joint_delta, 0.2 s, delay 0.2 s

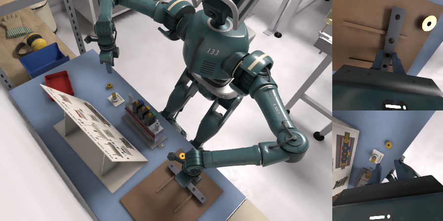R joints 104 65 -93 118 -80 96 -80, 390 -272 158, 1 0 -100, -72 -69 -1, 36. L joints 103 58 -116 102 -87 74 -49, 455 310 34, 0 1 -100, -100 0 0, 26. Torso joints 369. Base. Camera 759 438 984, -41 -38 -83, -74 67 6

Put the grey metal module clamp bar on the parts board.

L496500500499497497501493
